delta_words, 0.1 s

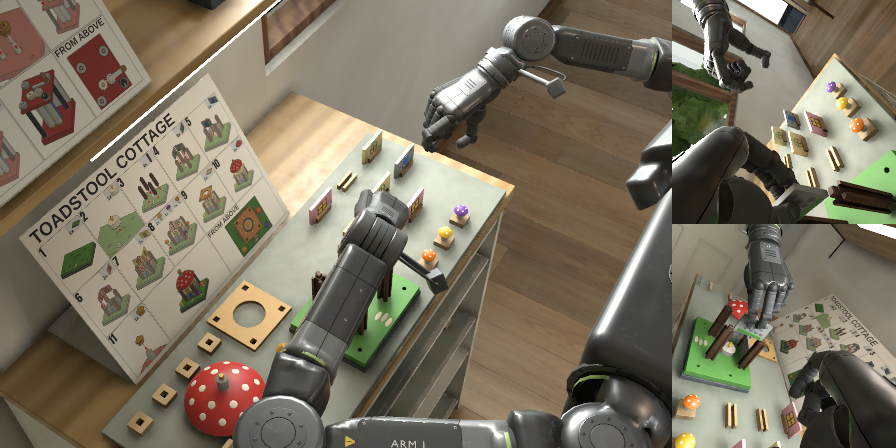R 176 973 995, -26 95 -17, -81 -31 -50, 31, tips 16 15 108, 16 79 108, 6 43 74, -10 40 66, -22 39 60. L 53 995 822, -27 91 31, -47 15 -87, 2, tips 14 -37 124, 23 -53 125, 6 -56 126, -11 -42 57, -22 -41 52. Base. Camera 2014, 0 76 65, 100 0 0

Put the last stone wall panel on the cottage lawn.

R right 0 open 1t500500499i500500500m500500500r500500500l500500500 L down 3 near 1 tipaway 0 close 2t501493498i499504499m500503499r500500500l501501501 B500500500
